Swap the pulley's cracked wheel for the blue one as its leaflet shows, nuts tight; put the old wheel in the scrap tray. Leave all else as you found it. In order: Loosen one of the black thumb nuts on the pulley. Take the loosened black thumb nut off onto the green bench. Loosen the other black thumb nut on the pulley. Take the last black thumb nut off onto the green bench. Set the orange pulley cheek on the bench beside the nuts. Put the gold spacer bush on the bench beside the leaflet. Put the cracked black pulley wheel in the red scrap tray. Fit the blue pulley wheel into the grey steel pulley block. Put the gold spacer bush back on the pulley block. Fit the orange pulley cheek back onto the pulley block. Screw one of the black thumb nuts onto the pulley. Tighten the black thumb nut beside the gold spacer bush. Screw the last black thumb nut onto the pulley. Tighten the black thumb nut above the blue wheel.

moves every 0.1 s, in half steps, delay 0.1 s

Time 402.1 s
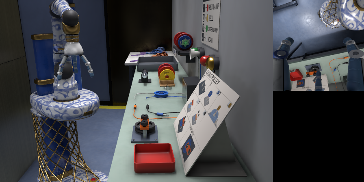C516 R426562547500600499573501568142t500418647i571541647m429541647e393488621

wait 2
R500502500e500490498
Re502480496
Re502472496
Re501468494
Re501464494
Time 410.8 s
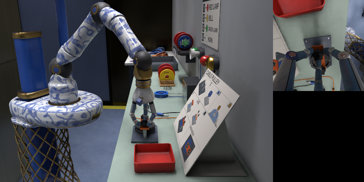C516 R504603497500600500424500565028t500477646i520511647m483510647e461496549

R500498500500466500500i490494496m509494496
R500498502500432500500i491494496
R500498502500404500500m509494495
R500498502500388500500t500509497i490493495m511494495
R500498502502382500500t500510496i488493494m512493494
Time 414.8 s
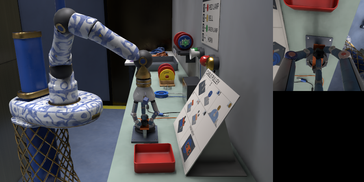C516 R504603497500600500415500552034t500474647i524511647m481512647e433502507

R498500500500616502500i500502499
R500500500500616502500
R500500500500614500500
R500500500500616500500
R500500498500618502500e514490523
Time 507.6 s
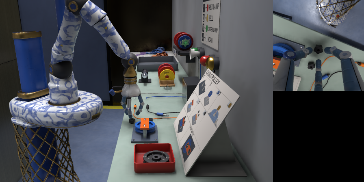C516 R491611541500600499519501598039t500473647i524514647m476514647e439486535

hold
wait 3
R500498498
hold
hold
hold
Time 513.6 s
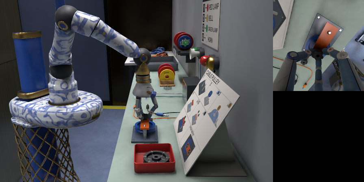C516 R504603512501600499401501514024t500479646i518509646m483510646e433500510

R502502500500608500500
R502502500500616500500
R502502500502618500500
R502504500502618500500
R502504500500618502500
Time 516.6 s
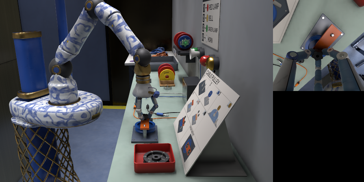C516 R504603513501600499400501503024t500479646i516510646m482509646e454490554

R500504498500586502500t500509496i493493496m508493496e524514536
R502504498500550502500t500503499i497498499m503498499
R502502496t500499500i501500500m500501500e516510523
R502500496t500498500i501500500m499500500e512508515
R502500496498492500500t500498500i502500500m499500500e507506509
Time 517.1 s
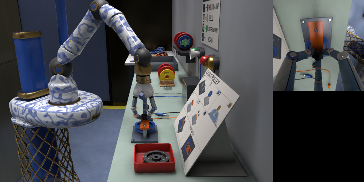C516 R505603513500600500419500558026t500478646i517511646m481511646e459493560

R502500498498466500500t500497500i502500500m499500499
R502500498500436500500t500497500i504501500m498500499
R502500500500408500500
R500500500500392500500
R498500502500386500500t500499500i503502500m499501500
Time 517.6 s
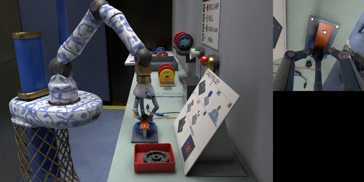C516 R505603512500600499402500520033t500475646i521512646m478511646e458492559

R500498500500386500500m499502501
R500498500500386500500t500499500
R500500500500386502500
R500500500500386502500
R500498500502386500500
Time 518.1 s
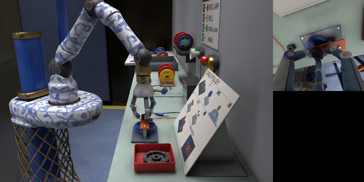C516 R505603512500600499433499426038t500473646i524514646m477513646e454490552

R500498500502386500500
R500500500500384500500
R500500500500384500500
R500500500500388500500
R500500500500388500500
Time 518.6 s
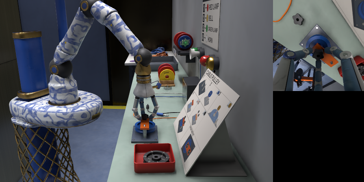C516 R505603513500600499531499405038t500473646i524514646m477513647e450489545

R500500500500384502500
R500500500500386502500
R500500500500386500500
R500500502500384500500
R500498502500386500500
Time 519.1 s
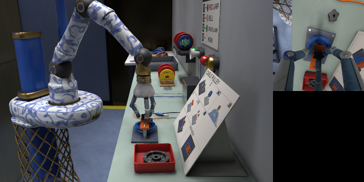C516 R505603512500600499598499478038t500473646i524514646m477514647e447489538

R500498500500386502500
R500500500500386502500
R500500500500386500500
R500500500500386500500
R500500500500384500500
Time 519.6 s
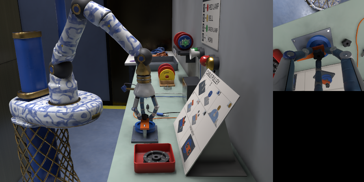C516 R505603513500600499568501573038t500473646i524514646m477514647e444490532

R500500500500384500500
R500500500500386500500
R500498502500386500500
R500498500500386500500
R500500500500386500500
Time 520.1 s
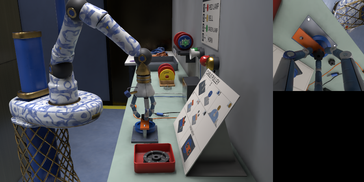C516 R505603513500600499470501596038t500473646i524514646m477514647e440492524

R500500500500386500500e484520459
R500500500500388500500t500502500i498499500m502499500
R500500500500400500500t500504500i496498500m504498500
R500500502500416500500e484524459
R500500502500452500500t500504500i496497500m504498500
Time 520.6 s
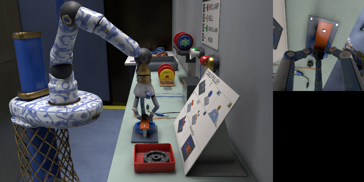C516 R505603512500600499404501527035t500475646i522513646m478513647e436497515

R500500498500482500500t500504500i500499500m504497500
Rt500499500i501500500m504497500
Rm504497500
Rt500504499i494497498m504498498
Rt500508497i490494496m508496495
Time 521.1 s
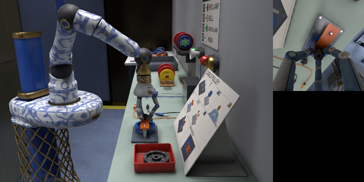C516 R505603513500600499400500505030t500476646i521512647m482510647e435499511

R500500500500518500500t500506498i493496497m506497496
R500500500500548500500t500506498i493496497m507496496
R498498500500578500500t500506498i491496497m508495496
R498498500500602500500t500508497i489496496m509494496
R498500500500614500500t500509497i488495495m511494495
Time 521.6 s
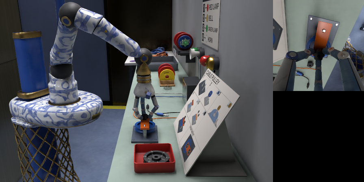C516 R505603512500600499411501545026t500478646i519510646m483509646e436497514

R500500500500614500500t500510496i487495494m512493494
R500500500500616500500t500511496
R500500500500614500500i487495494
R498500502500616500500m512493494
R500500502500614500500t500510496
